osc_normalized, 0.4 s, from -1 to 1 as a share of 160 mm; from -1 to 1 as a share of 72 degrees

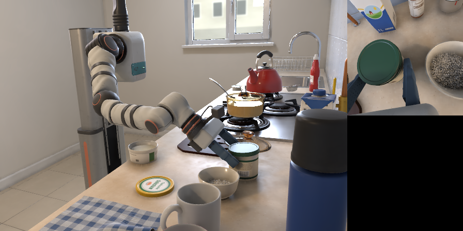R 615 -388 55, 77 2 -64, 2 -100 0, 84. Camera 781 -1087 370, -41 87 -26, 91 41 -4

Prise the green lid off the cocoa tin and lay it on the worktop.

[0.016, 0.029, 0.003, 0.008, -0.213, 0.006, -0.75]
